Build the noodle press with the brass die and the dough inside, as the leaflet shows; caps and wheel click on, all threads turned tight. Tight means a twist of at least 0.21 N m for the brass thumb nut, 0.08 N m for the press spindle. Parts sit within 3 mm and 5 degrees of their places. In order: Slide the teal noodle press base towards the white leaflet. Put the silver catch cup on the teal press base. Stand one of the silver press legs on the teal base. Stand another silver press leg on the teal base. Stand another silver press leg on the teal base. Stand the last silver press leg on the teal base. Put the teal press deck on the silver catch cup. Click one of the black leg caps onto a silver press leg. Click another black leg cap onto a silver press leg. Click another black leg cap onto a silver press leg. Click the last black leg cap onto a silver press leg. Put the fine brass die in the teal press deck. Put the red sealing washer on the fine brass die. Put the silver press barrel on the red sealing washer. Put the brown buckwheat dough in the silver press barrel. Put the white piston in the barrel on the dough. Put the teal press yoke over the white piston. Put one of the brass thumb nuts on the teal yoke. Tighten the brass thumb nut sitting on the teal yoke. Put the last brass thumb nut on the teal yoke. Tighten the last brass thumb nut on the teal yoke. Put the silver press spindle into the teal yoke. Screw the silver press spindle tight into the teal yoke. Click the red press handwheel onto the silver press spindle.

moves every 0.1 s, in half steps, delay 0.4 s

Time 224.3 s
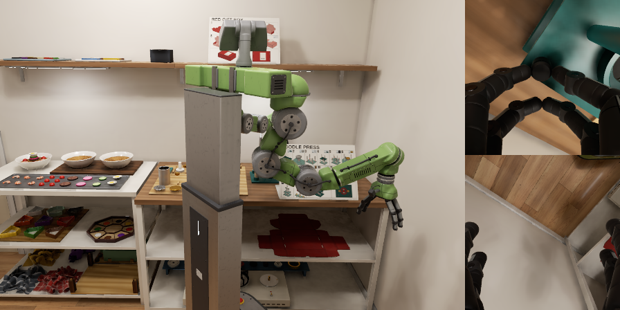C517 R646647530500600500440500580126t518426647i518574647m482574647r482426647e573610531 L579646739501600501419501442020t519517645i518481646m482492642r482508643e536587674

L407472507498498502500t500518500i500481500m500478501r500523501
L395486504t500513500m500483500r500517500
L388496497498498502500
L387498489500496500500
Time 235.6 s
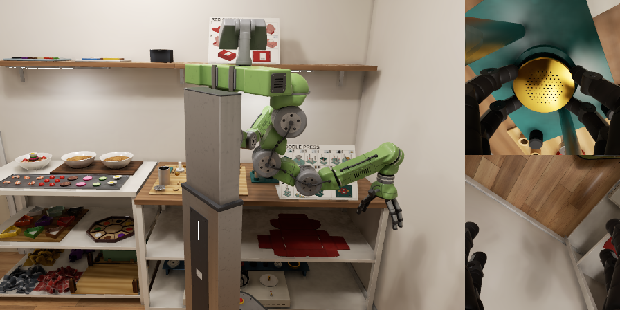C517 R646647530500600500440500580126t518426647i518574647m482574647r482426647e573610531 L561645721506600499453501412051t519535646i518468647m482470646r482532646e521606658

Lt500499500i500501500m500501500r500499500
L498502498t500501500i500499500m500499500r500501500
Lt500502500i500499500m500499500r500502500
L498502498t500502500i500499500m500499500r500503501
Lt500503500i500498500m500498500r500504501
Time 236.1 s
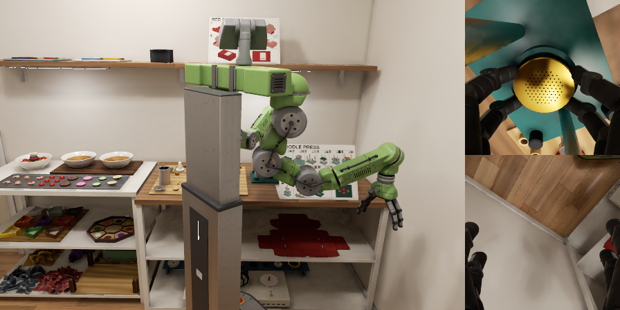C517 R646647530500600500440500580126t518426647i518574647m482574647r482426647e573610531 L561645721505600499453501412052t519535646i518467647m482470646r482532646e521605658

Lt500508500i500491500m500489500r500512501
Lt500513500i500486500m500484500r500521500
Lt500512500i500486500m500484500r500526500
Lt499507500m500489500
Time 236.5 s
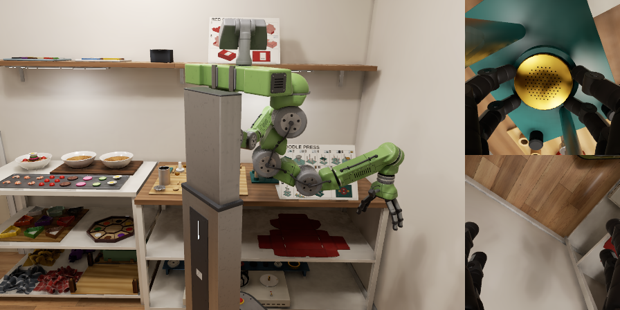C517 R646647530500600500440500580126t518426647i518574647m482574647r482426647e573610531 L561645721505600499452501412056t519537646i518465647m482468646r482532646e521606658

Lr500504500
Lr500496500
Lr500494500
hold
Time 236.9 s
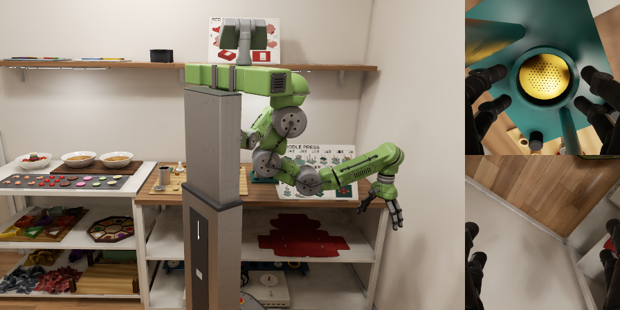C517 R646647530500600500440500580126t518426647i518574647m482574647r482426647e573610531 L561646721505600499452501412082t519550647i518452647m482453647r482553647e521606658

L498484498
L498460498
L496436498
L488424497500496500500
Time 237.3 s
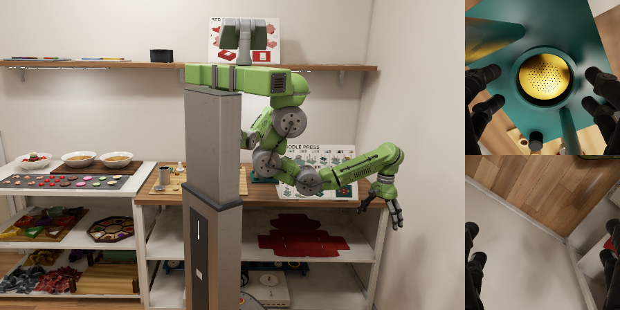C517 R646647530500600500440500580126t518426647i518574647m482574647r482426647e573610531 L561646720505600499453501412086t518551647i518449647m482449647r482553646e521606658

L474426495500492502500
L454442493500486502500
L436466494500482502500
L420492498498478502500
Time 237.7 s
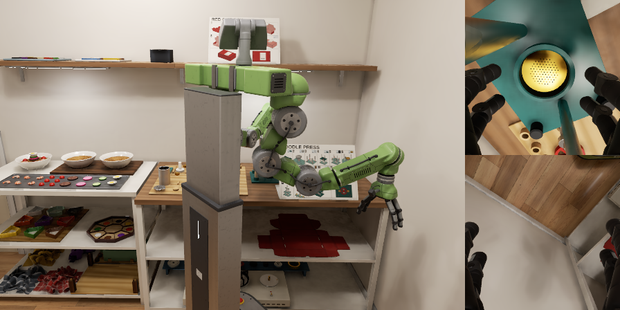C517 R646647530500600500440500580126t518426647i518574647m482574647r482426647e573610531 L561638720506600499452502412086t518551647i518449647m482449647r482552646e521602658

L407512505498476504500
L398524512500478504500
L394528516500480504500
L394530520500480504500
